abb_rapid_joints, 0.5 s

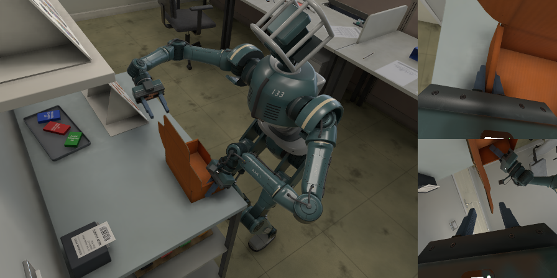R joints 84 58 -75 92 147 -61 120, 499 -144 268, 5 94 -35, -99 9 9, 50. L joints 57 38 -76 125 34 -90 75, 437 104 25, 53 -5 -85, -8 -100 0, 9. Torso joints 325. Base. Camera 877 647 983, -44 -57 -70, -82 56 7
T_ROB_R: MoveAbsJ [84.2,58.2,-74.9,91.7,147.2,-61.2,120.3], vmax, fine, tool0;
T_ROB_R: g_MoveTo 50.5;
T_ROB_L: MoveAbsJ [57.5,38.4,-76.3,125.1,34.1,-90.1,75.2], vmax, fine, tool0;
T_ROB_L: g_MoveTo 9.4;
Set_torso [325.1];
Set_base [0.0,0.0,0.0];

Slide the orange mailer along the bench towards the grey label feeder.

T_ROB_R: MoveAbsJ [84.1,56.5,-75.2,91.7,146.3,-59.6,120.8], vmax, fine, tool0;
T_ROB_L: MoveAbsJ [57.2,38.4,-76.6,125.0,33.3,-89.6,75.4], vmax, fine, tool0;
T_ROB_L: g_MoveTo 8.1;
Set_base [0.1,0.0,0.0];
